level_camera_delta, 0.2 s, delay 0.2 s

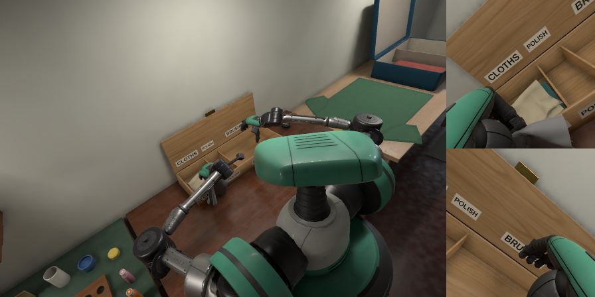R 28 707 904, -17 96 20, -61 -27 74, 85, tips 15 -4 124, 21 96 126, 4 96 125, -12 97 122, -28 98 106. L -157 760 673, -7 99 10, 61 12 -78, 0, tips 14 -38 125, 18 -54 126, 3 -52 126, -12 -47 121, -27 -88 110. Base. Camera 1692, -10 65 75, 99 15 0

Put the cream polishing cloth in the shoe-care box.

R500501500500500500499t500500500i500499500m500500500r500500500l500500500 L484515519494500496499t504475489i501516494m501506497r500500501l500499500 B500500500
